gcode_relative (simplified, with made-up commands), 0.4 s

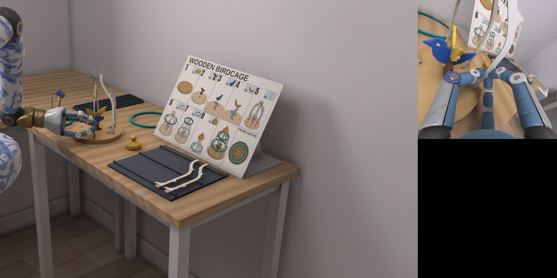R 531 207 864, 83 -55 -11, -55 -83 6, 5, tips 0 -14 145, 9 5 144, -6 5 146. Base. Camera -170 -1206 1478, 60 70 -38, 78 -63 6

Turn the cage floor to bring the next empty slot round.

G91 G1 X4.0 Y-3.7 Z3.2 A0.1 B-0.1 C9.1 S31.6
M100 (index) 0.2 0.7 1.2
